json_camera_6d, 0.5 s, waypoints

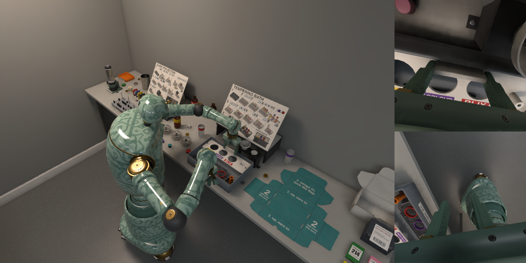R 42 272 1178, 0 75 66, -74 44 -51, 38. L 219 123 1579, -3 77 63, 72 46 -53, 79. Base. Camera 2008, 0 -76 -65
{"right": {"position": [0.042, 0.272, 1.178], "rotation": [0.671, 0.489, -0.557, -0.741, 0.440, -0.507], "gripper": 0.038}, "left": {"position": [0.219, 0.123, 1.579], "rotation": [0.697, -0.440, 0.566, 0.717, 0.457, -0.527], "gripper": 0.079}, "base": [0.000, 0.000, 0.000]}

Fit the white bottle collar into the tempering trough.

{"right": {"position": [0.041, 0.272, 1.178], "rotation": [0.671, 0.489, -0.557, -0.741, 0.440, -0.506], "gripper": 0.038}, "left": {"position": [0.219, 0.118, 1.574], "rotation": [0.697, -0.440, 0.566, 0.716, 0.457, -0.527], "gripper": 0.094}, "base": [0.000, 0.000, 0.000]}
